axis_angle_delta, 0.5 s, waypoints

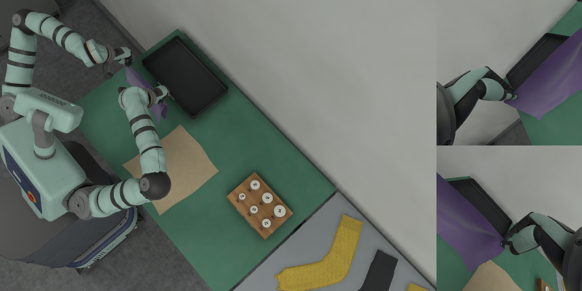R 555 -98 197, 3 0 -100, 100 1 3, 0, tips 13 32 103, 14 44 104, 5 38 52. L 552 98 197, 3 0 -100, -100 -1 -3, 0, tips 13 -37 105, 13 -47 107, 5 -38 53. Base. Camera 281 -695 1555, 22 23 -95, 75 -66 1

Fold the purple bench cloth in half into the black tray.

right position: 12.0 0.0 0.0; rotation: 0.02 -1.00 -0.03 11.3; thumb: 0.0 1.1 -0.4; index: 0.1 -0.8 -0.4; middle: 0.0 0.0 0.0
left position: 11.4 -0.7 0.0; rotation: -0.01 -1.00 -0.03 11.3; thumb: 0.2 -1.8 -0.7; index: 0.4 2.1 -0.8; middle: 0.0 0.0 0.0
base: 0.0 0.0 0.0
